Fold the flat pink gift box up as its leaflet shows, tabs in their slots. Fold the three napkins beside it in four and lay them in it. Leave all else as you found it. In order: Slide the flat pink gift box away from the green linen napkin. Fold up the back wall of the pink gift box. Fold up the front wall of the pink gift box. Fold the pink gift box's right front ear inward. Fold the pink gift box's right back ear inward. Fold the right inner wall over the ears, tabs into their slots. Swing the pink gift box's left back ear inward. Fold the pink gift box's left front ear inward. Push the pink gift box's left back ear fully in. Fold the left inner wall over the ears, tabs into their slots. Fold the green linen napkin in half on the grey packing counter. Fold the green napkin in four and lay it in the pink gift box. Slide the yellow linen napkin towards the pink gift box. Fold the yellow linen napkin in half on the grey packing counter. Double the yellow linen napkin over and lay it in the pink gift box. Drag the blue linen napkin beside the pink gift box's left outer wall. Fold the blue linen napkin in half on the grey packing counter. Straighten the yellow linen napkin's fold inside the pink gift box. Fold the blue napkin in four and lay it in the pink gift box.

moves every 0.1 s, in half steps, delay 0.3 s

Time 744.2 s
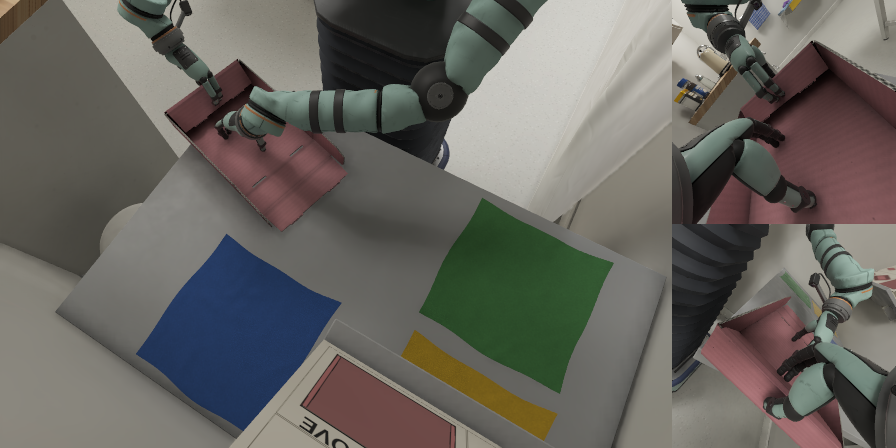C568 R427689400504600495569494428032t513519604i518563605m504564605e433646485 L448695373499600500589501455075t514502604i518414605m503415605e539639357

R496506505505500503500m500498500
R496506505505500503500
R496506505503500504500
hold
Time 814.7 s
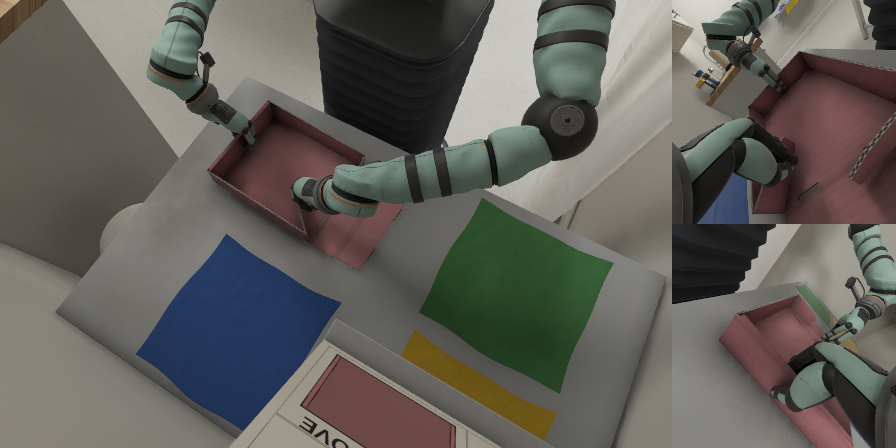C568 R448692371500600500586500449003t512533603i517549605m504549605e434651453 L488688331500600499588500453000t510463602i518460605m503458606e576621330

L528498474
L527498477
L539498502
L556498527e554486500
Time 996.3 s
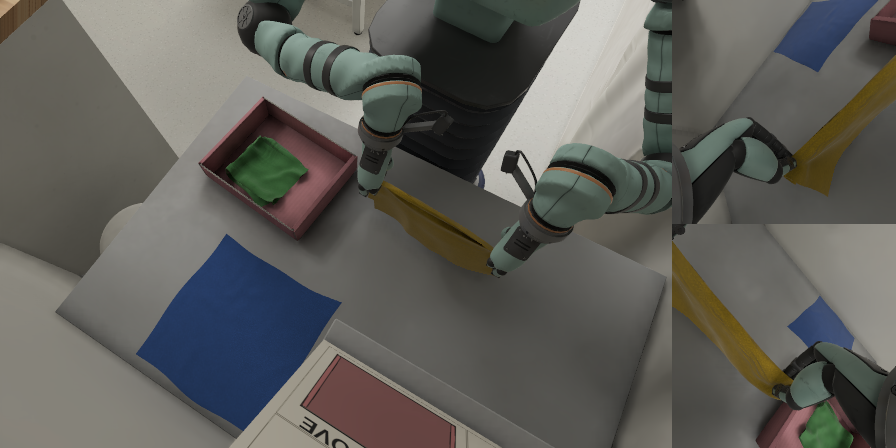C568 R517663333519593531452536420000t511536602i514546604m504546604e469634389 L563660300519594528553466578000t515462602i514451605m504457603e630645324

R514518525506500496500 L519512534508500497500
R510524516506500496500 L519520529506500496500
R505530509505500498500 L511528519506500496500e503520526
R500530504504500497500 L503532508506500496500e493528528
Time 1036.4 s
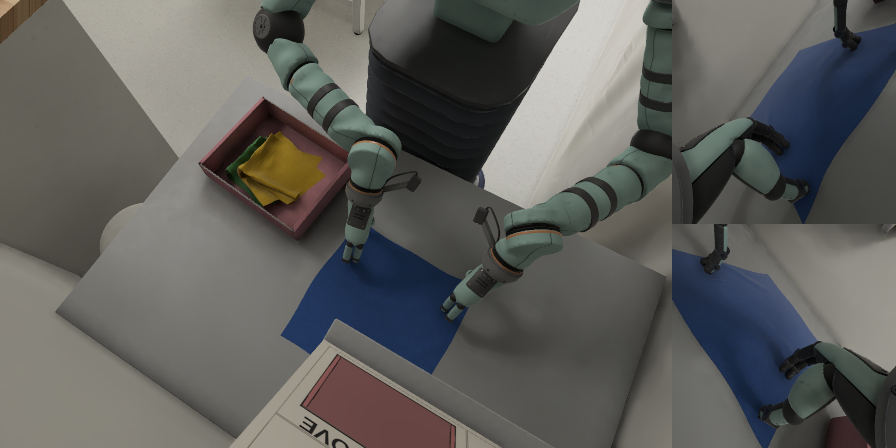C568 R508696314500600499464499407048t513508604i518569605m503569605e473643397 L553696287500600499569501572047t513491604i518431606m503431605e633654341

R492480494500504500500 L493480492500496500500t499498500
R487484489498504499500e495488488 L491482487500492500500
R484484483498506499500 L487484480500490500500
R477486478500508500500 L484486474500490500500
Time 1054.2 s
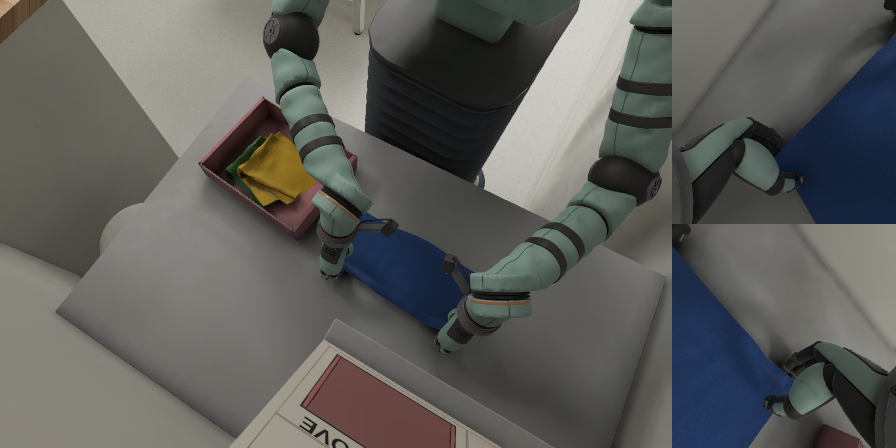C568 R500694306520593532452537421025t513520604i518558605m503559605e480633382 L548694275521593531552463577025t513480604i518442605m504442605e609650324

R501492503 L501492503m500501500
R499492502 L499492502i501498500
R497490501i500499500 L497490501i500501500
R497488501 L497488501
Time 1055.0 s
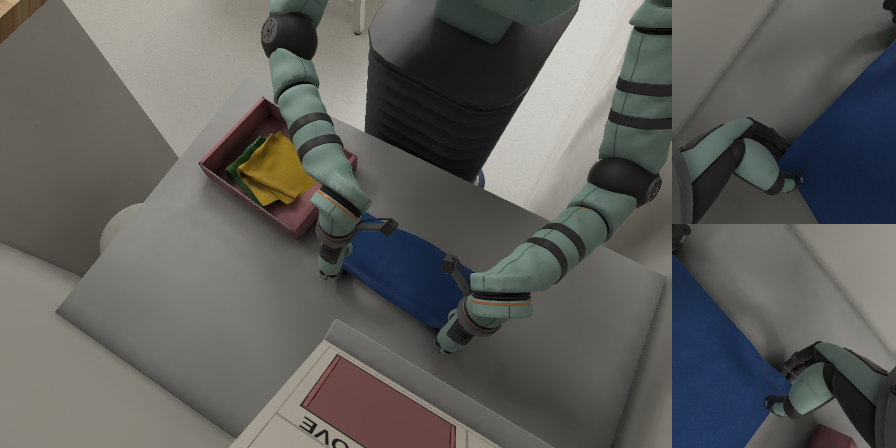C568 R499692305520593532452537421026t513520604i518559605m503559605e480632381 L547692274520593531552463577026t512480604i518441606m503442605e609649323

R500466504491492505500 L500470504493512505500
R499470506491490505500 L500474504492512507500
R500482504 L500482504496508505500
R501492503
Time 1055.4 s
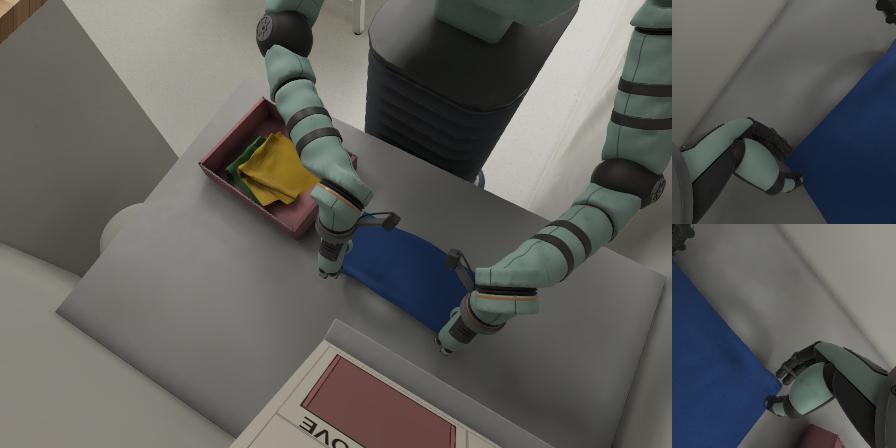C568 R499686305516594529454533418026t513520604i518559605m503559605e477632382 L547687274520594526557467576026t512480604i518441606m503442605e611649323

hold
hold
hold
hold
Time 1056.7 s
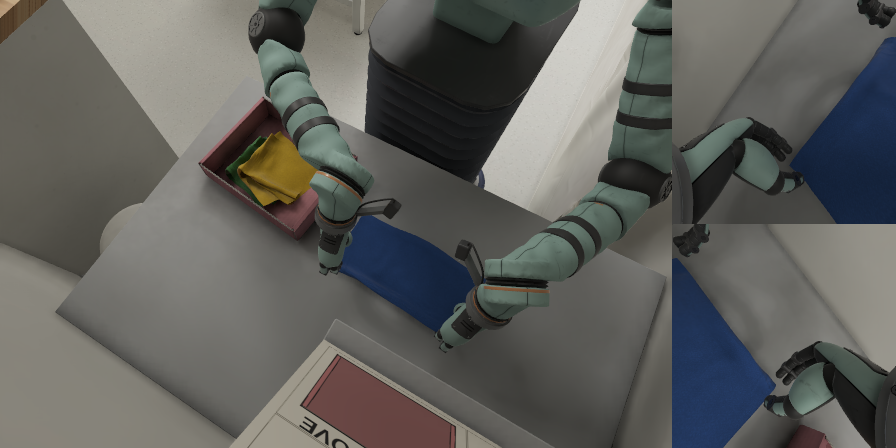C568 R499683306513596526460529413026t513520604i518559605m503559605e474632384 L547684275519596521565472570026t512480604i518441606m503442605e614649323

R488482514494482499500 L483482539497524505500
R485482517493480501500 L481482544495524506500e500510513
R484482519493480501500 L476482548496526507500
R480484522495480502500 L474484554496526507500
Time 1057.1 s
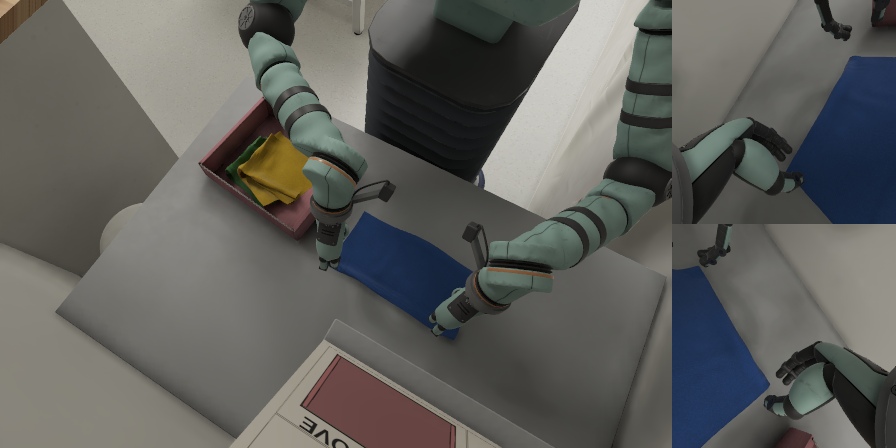C568 R497679308509597523472525407026t513520604i518559605m503559605e469632388 L544680281518597516577476559026t512480604i518441606m503442605e616649324

R480486523495480502500 L472486557496526507500
R479486525493478501500 L468486560496528507500
R476488526493478501500 L466488561496528507500
R475490528493478501500 L463490562496528507500
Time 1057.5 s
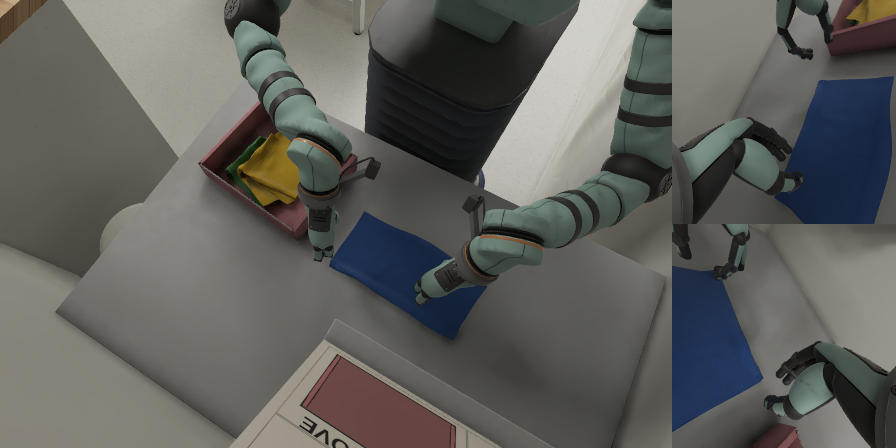C568 R493676312504598519487520403026t513520604i518559605m503559605e462632394 L538677292515599509589483543026t512480604i518441606m503442605e616651327

R475490528493476501500 L463488562496530507500e480510513
R475490528493476501500 L462488559497530505500
R475492528493476501500 L458492558500530504500
R473494527494476499500 L453492559502530505500
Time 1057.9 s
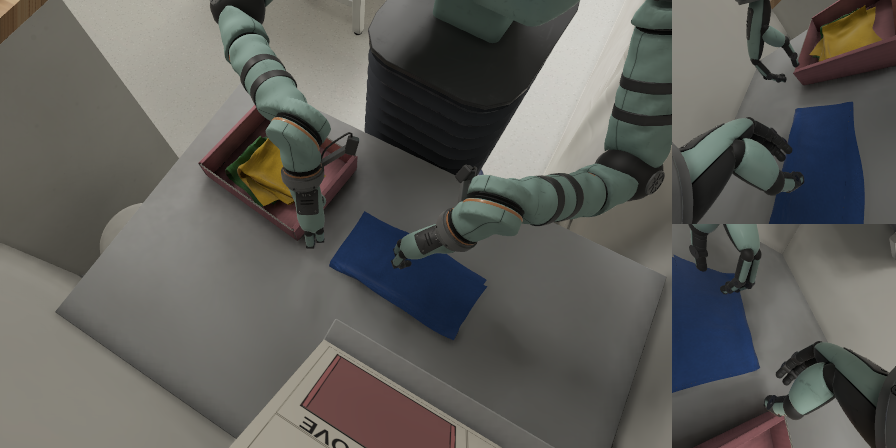C568 R487674317500599514504514401026t513520604i518559605m503559605e456632402 L530675305511599503597489522026t512480604i518441606m503442605e613653329

R472494529496476498500 L449492562502530505500
R472494531496476498500 L446492565502530505500e453504506
R471496532496476498500 L443492566502530505500e448504510
R467496535496476498500 L442492568502530505500e445500508
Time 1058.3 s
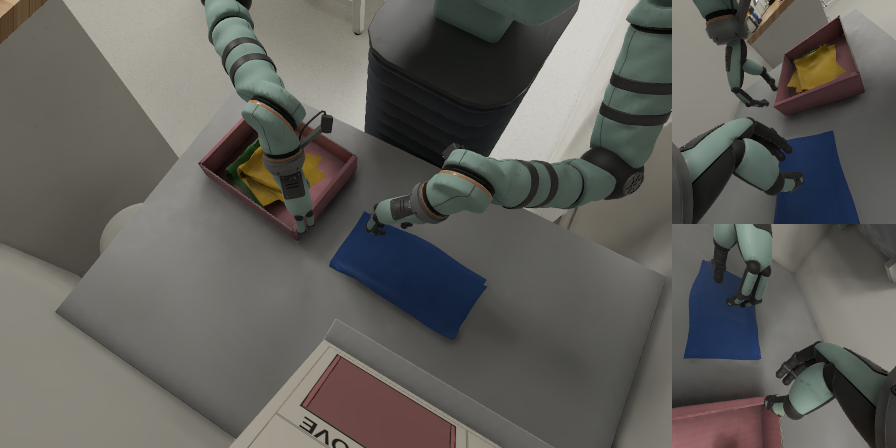C568 R481673323498600509523509403026t513520604i518559605m503559605e450631410 L519674318508600500600492499026t512480604i518441606m503442605e606654330

R467494535496476498500 L441492567500530504500e443496508
R467496535497476496500 L439494566500530504500e442492505
R467496535497478496500 L441494562502528505500e445480489
R467496535496478498500 L442496559502528505500e447472481
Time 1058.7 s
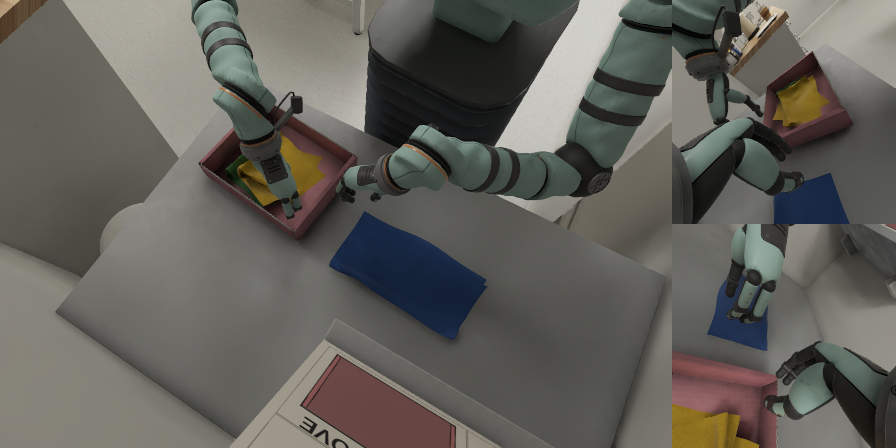C568 R474673330498600505541506409026t513520604i518559605m503559605e445629419 L506673333505600500597496476026t512480604i518441606m503442605e593654332

R468496533496478498500 L442496554502528505500e446466478
R468496533498478499500 L444496550502520505500e444462477
R470496534498478499500 L445498549501514503500e443458481
R471496532498480499500 L444500546499510502500e441462493
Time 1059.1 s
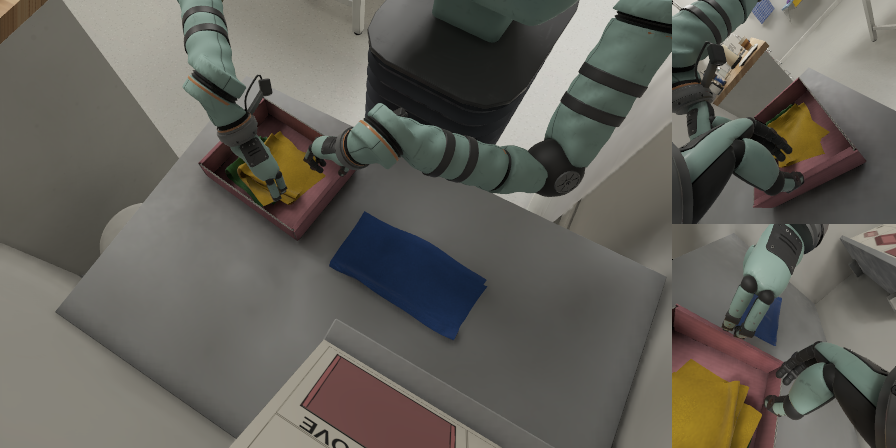C568 R466672338500600502556502417026t513520604i518559605m503559605e442627427 L492673346501600499589499455026t512480604i518441606m503442605e581648328

R473498532498480499500 L445502544501508503500e442474514
R473500533498482499500 L448504543502508501500
R473504533500486500500 L452506539502508501500
R473510532500488500500 L458508535499506502500
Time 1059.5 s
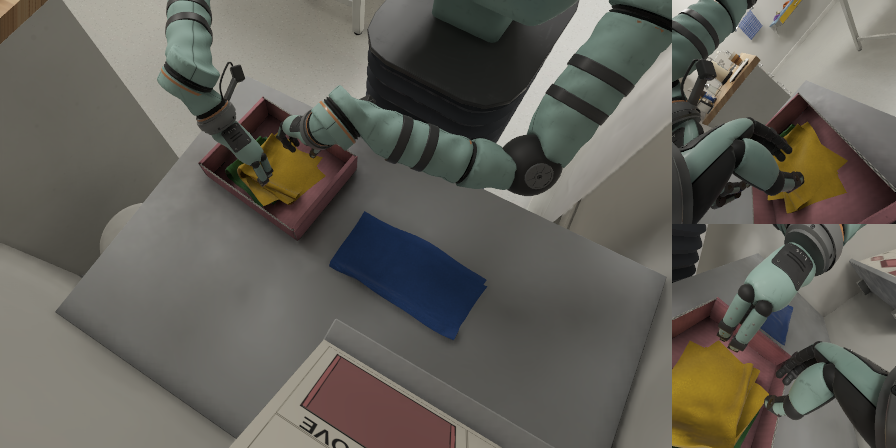C568 R459672345500600500569500427026t513520604i518559605m503559605e440625432 L479673356500600500585499447026t512480604i518441606m503442605e568640327

R477516529500488500500 L462508532499506502500e459480524
R485518522500490500500 L467510526501506503500e462472515
R491520513502492501500 L472512520501504503500e466472510
R496524505 L479520516e471476510
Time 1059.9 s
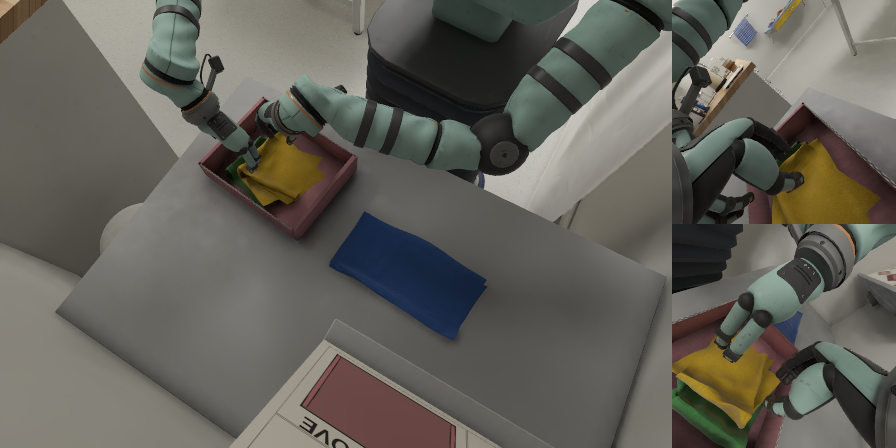C568 R453675352501600500576499435026t513520604i518559605m503559605e440625437 L468676364501600500582499442026t512480604i518441606m503442605e557636334

R499526502499498502500 L485526513500500500500e477484511
R502514501 L492516507e487492509
hold
R504496502
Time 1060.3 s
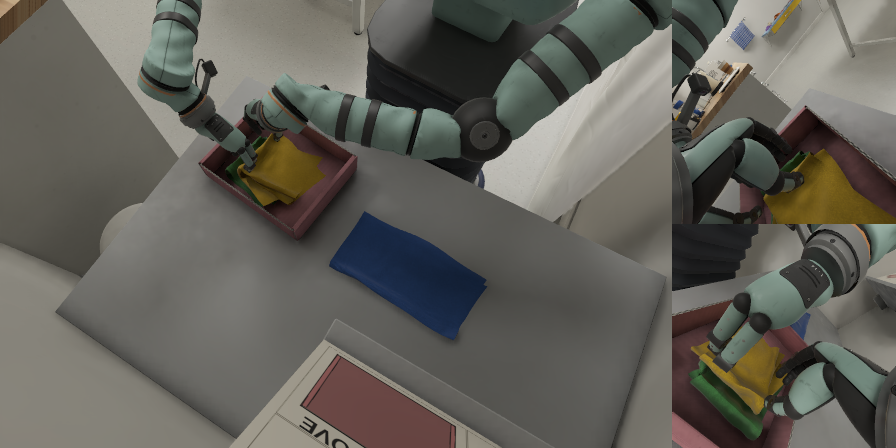C568 R451681353500600500578500438026t513520604i518559605m503559605e441627437 L463681368500600500580500441026t512480604i518441606m503442605e551631336

hold
hold
hold
R503496499 L504496500
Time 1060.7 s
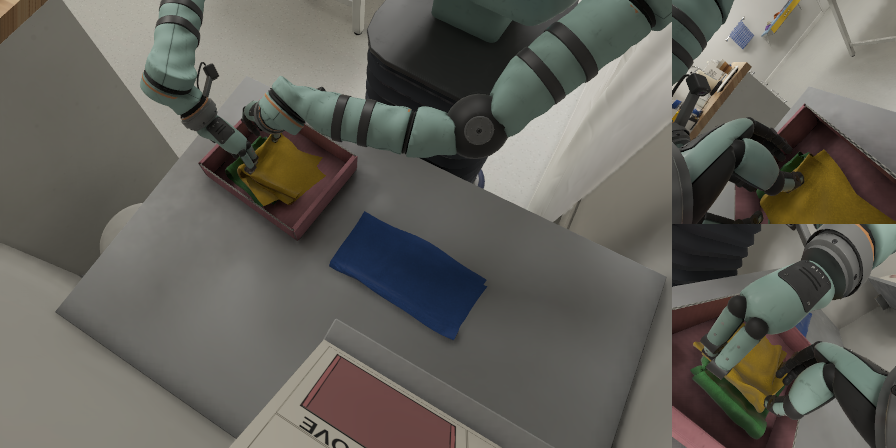C568 R451682354500600500578500438026t513520604i518559605m503559605e441628437 L462682369500600500581500441026t512480604i518441606m503442605e550631337

R504496497 L505496498
hold
hold
hold
R503502504 L503502504
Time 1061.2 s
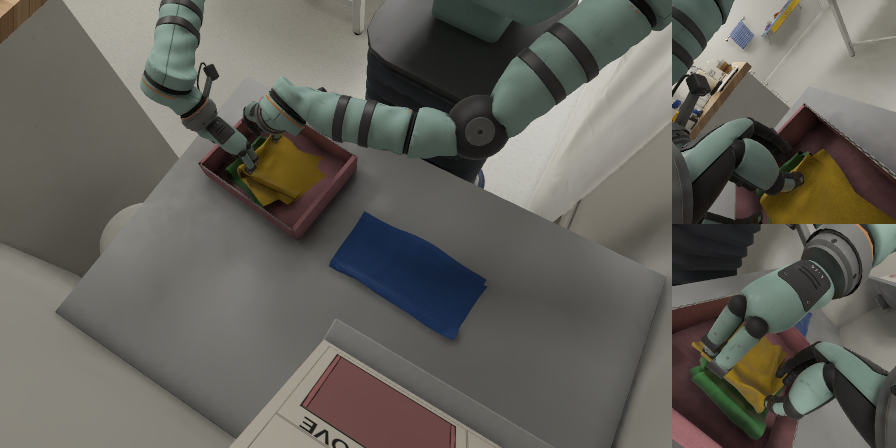C568 R451682353500600500578500438026t513520604i518559605m503559605e441628437 L463682368500600500581500441026t512480604i518441606m503442605e551631336

R502508505 L504508506e496494503
R502512505 L504512506e496492500
R502512505 L503514504e495494502
R500514504 L503516504e494498504
R500516504 L503516504e495498506
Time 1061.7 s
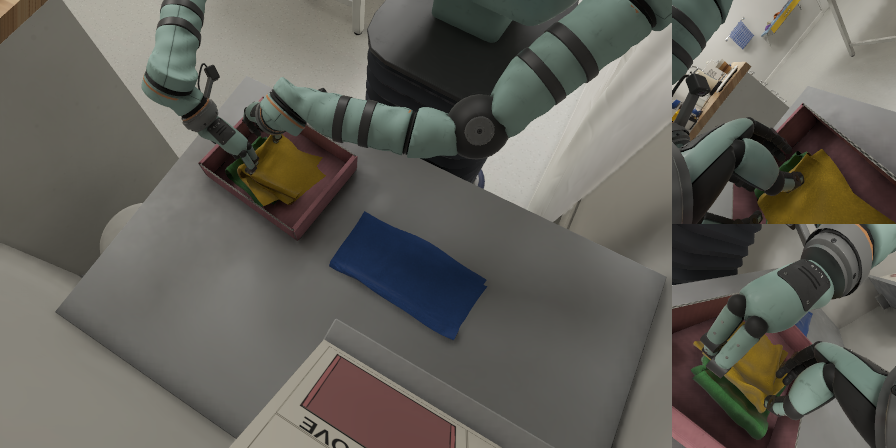C568 R451683354500600500578500438026t513520604i518559605m503559605e442628437 L463683369500600500580500441026t512480604i518441606m503442605e550630336

R500518504 L503518504e495498506
R501516503 L503518504e495498506
R503516504 L504516502e495498506
R504514502 L504514502e495496506
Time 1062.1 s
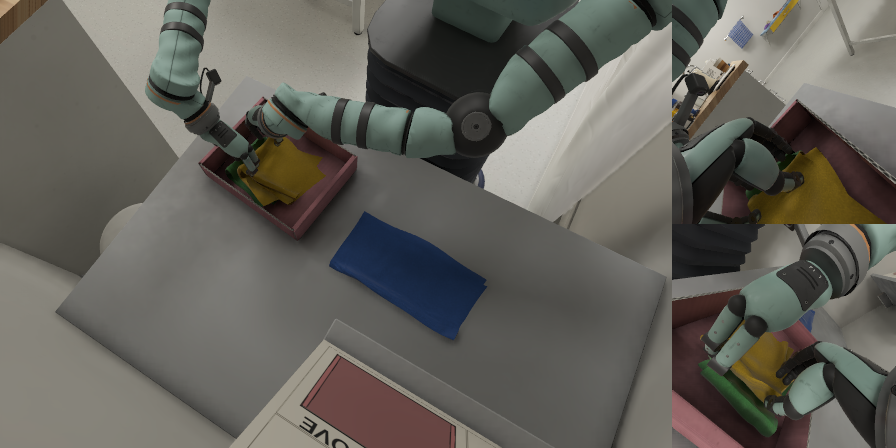C568 R451687355500600500578500438026t513520604i518559605m503559605e443631437 L463688370500600500581500441026t512480604i518441606m503442605e549630337

R503512499 L502512501e495496506
R503510499 L502508501e495496506
L503504499
hold
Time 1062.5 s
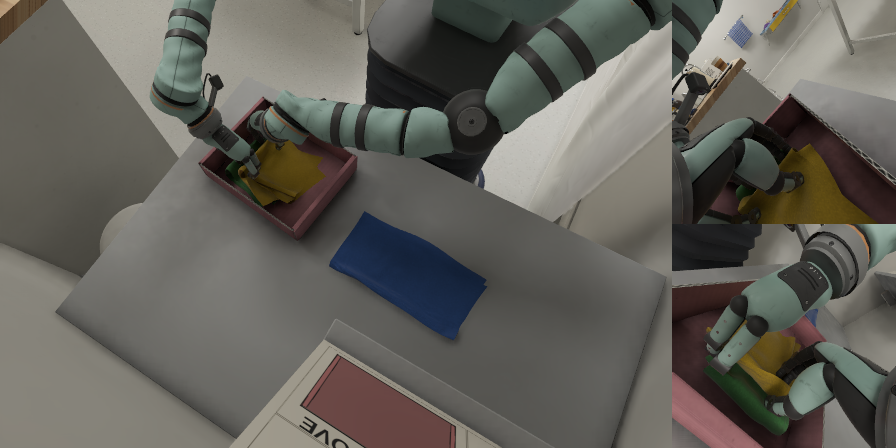C568 R451692355500600500578499438026t513520604i518559605m503559605e445632437 L463692370500600500580500441026t512480604i518441606m503442605e548630338

Li500501499
Rt500502500i500498500m500498500 Lt500498500i500503499m500502500
Rm500499500 Lt500496499i500504499
Rt500508498i500494498m500497499 Lt500498500i500501500
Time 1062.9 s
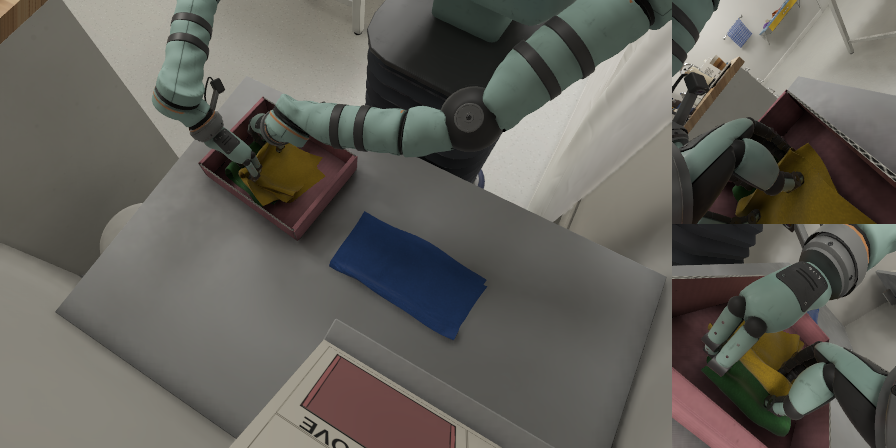C568 R451693355500600500578500438025t513521604i518558605m503558605e445633436 L462693370500600500580500441025t513480604i518442605m503442605e548629338

Rt500501500i500499500m500499500 Lt501495499i500502500m500502499
Rt500505499i500496499m500498499 Lt501490498i500505499m500504499
Rt500498501i500501501m500499501 Lt500501500i500500501m501500500
Rt500501500i500499500m500499500 Lt500497500i500502500m500502500
Rt501508498i500496499m500497499 Lt499503502i500500501m500500501
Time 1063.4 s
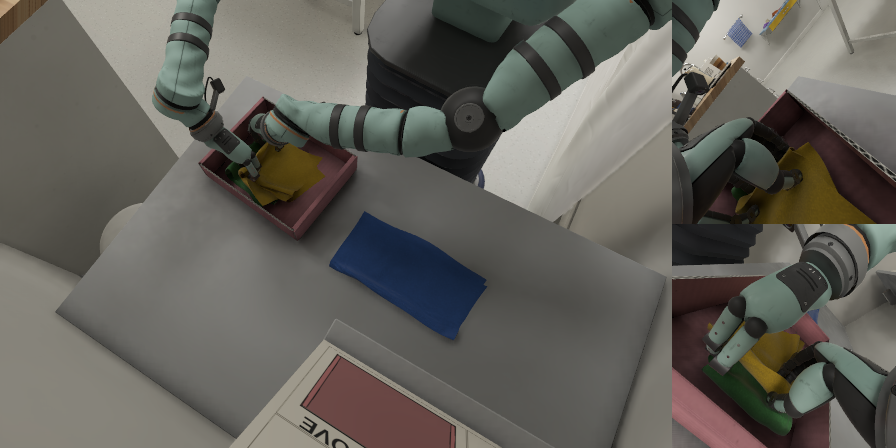C568 R451693355500600500578500438018t513525603i518555605m503556605e445633436 L462694370500600500581500441016t513474603i518445605m503445605e548629338

Rt501516495i500490497m501494498 Lt500497500i500503499m500501500
Rt501515495i500490497 Lt500502500i500499500
Rm500496499 Lt500499500i500502500m500502500
Rt501508497i499494498m500497499 Lt500497500i500502500m500501500
Lt500500501i500501500m500501500
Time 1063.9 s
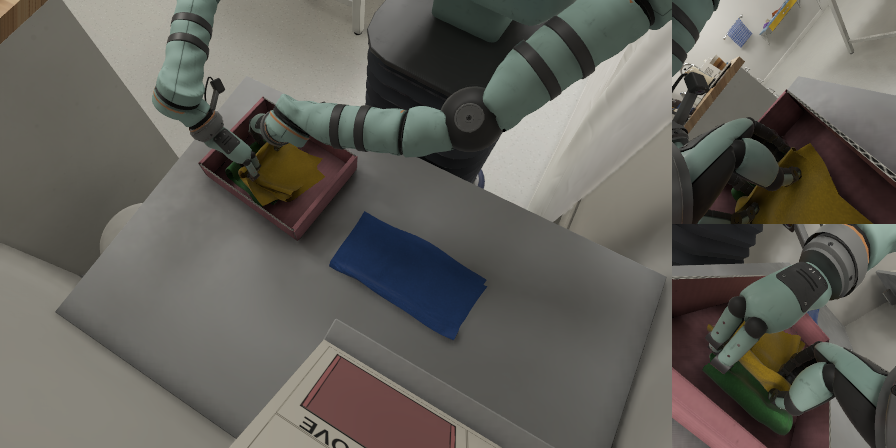C568 R451693355500600500578500438003t514534601i518548603m504552604e445633436 L462693370500600500581500441014t513473604i518447605m503446605e548629338

Ri499493498m500497500 Lt500496499i500503499m500502499
Rt501509497i500492498m500497500 Lt501489497i500507498m500505499
Lt502483493i499511496m500507498
Rt501510496i500491497m500497499 Lt502485494i499510497
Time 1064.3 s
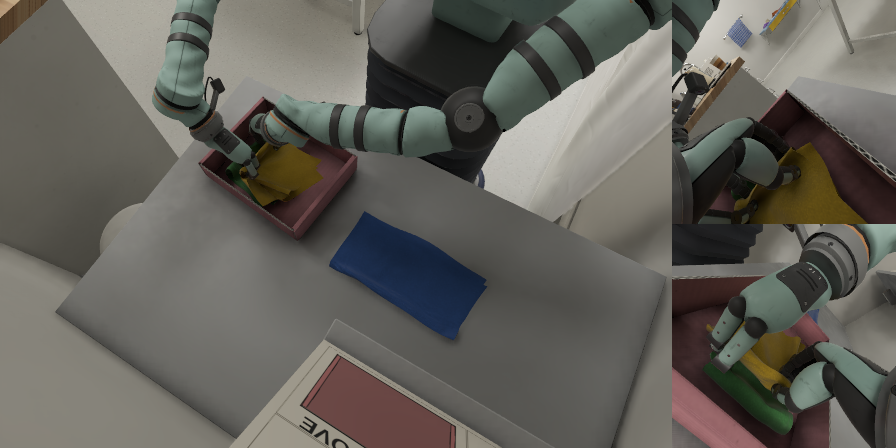C568 R451693355500600500578500438001t514535601i517548603m504550603e445633436 L462693370500600500581500441012t513472604i518448605m503447605e548629338

Rt501511496m500496499 Lm500504498
hold
R502498501i500491497 Lt501488496i500509497m500504499
Rt501512495i500490496m500496498 Lt502488495
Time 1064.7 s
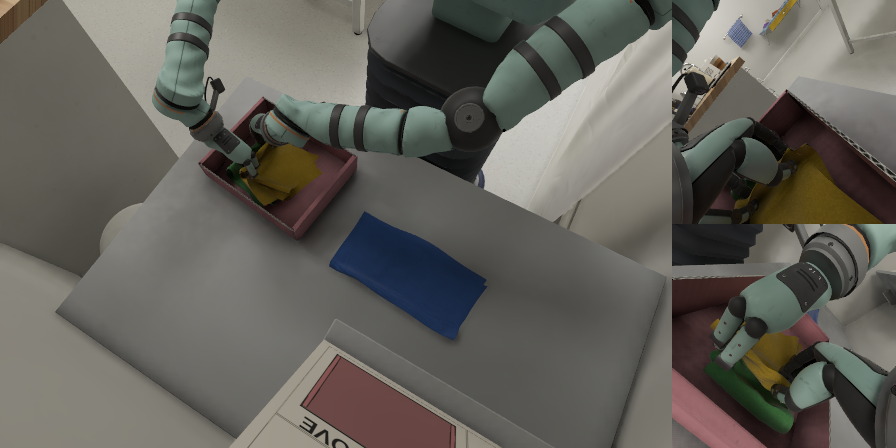C568 R451693355500600500578500438000t514535602i517548604m504548604e445633437 L462693370500600500581500441000t513465602i517453604m503452604e548629338

Li500510496
Lt502487495m501505498
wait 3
Li499511496
R502494501 L504494502
R502488501 L504488502e496490494
R502484501 L504484502t502486494m500505498e495484488
R502482501 L504482502e495484488
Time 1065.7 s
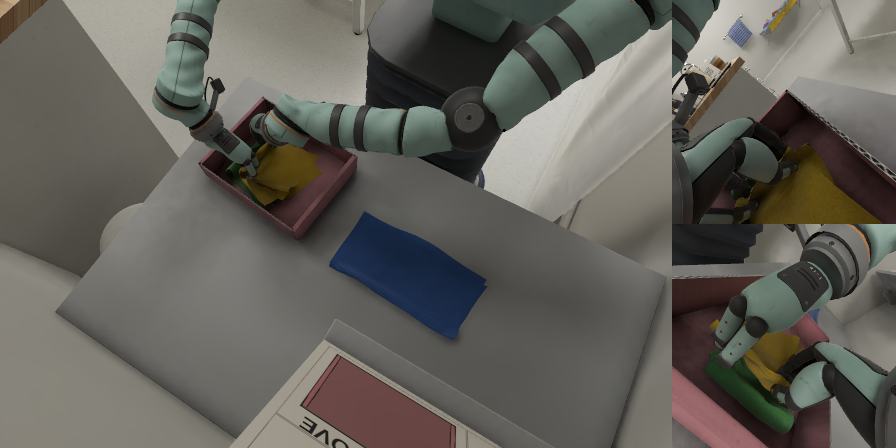C568 R451693355500600500578500438000t514535602i519547604m503548604e445633437 L462693370500600500581500441000t513465603i517453605m504452604e548629338

R503480499 L503480499m500505498e496484489
R504478500 L504478500e497482487
R505476498 L504476500e495480487
R505478498 L507476499e496482485
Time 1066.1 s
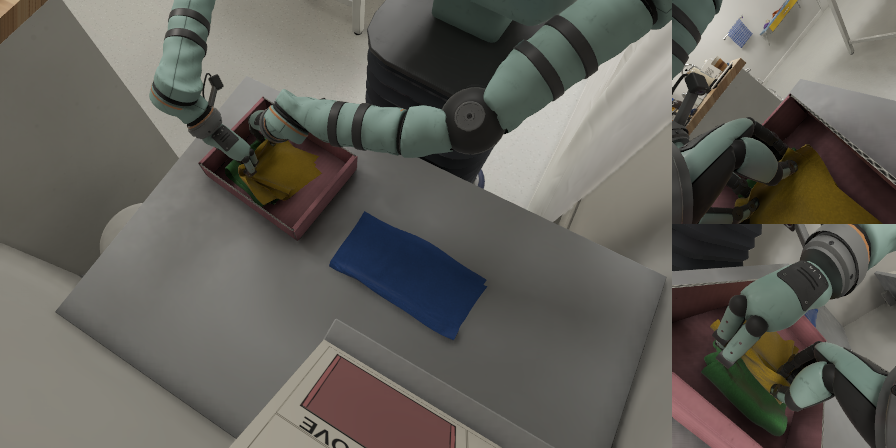C568 R450690355500600500578500438000t514535602i519547604m503548604e444631437 L462690370500600500580500441000t513465603i517453605m504453604e547626335

R505478498 L508478497e499482484
R508480497 L508480497e498480486
R508482497 L508482497e499484488
R506484496 L508484497e500490491
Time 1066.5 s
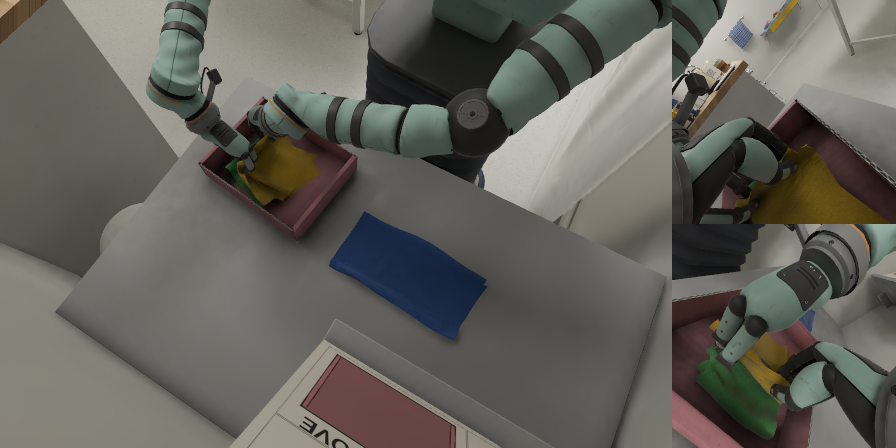C568 R451685355500600500578500438000t514535602i519547604m503548604e442629438 L463686369500600500581500441000t513465603i517453605m503453604e547621331

R505488498 L507488499
hold
hold
hold
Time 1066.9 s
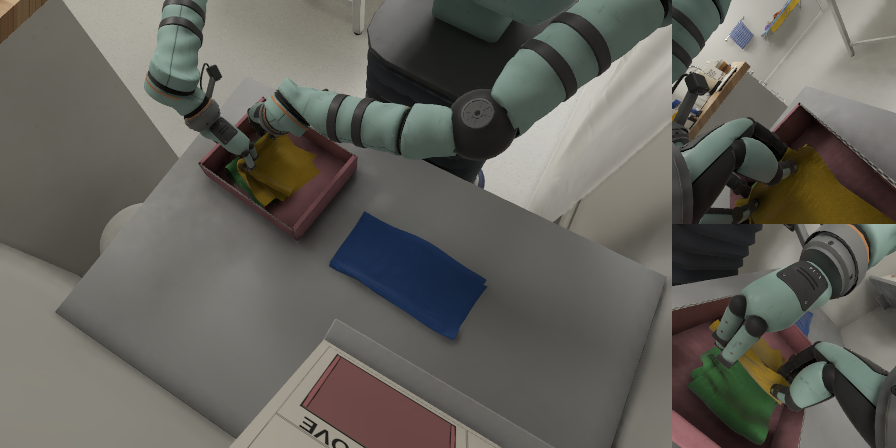C568 R452683354500600500578500438000t514535602i519547604m503548604e442628437 L464683369500600500581500441000t513465603i517453605m503453604e547619328

R506490496 L505490498
R510484494 L509484495
R512480493 L512480493
R515478492 L514476494
R515478492 L515476492
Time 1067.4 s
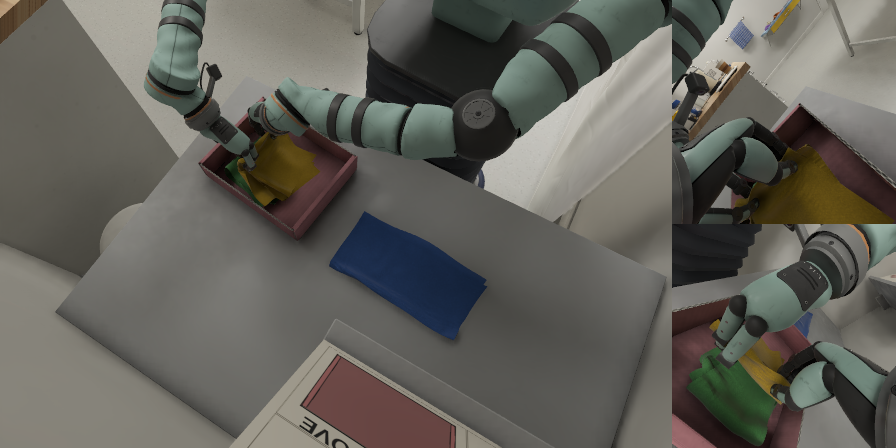C568 R453681353500600500578500438000t514535602i519547604m503548604e441628437 L464682368500600500581500441000t513465603i517453605m503453604e548618327

R516476490 L516476490
R517476488 L517474488
R518476486 L517474488
R520474486 L520474487
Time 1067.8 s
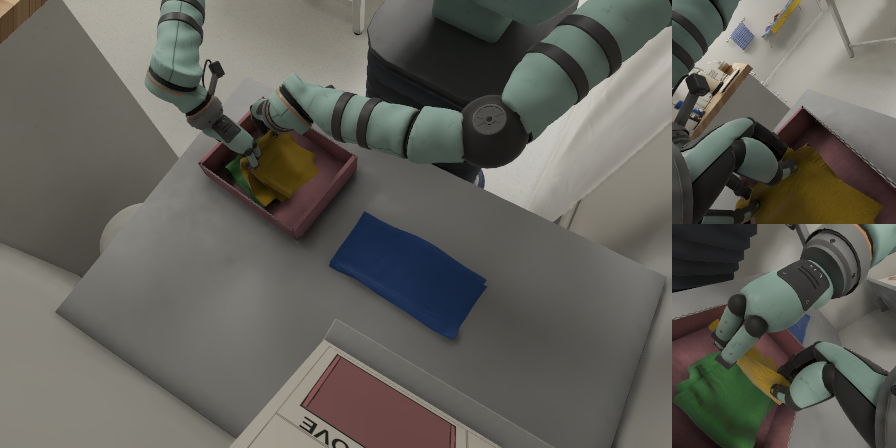C568 R455677351500600500578500438000t514535602i519547604m503548604e441626435 L467678366500600500581500441000t513465603i517453605m503453604e550615323

R520472486 L522474486
R522472486 L522474486
R525472486 L522472486
R523474485 L525472486
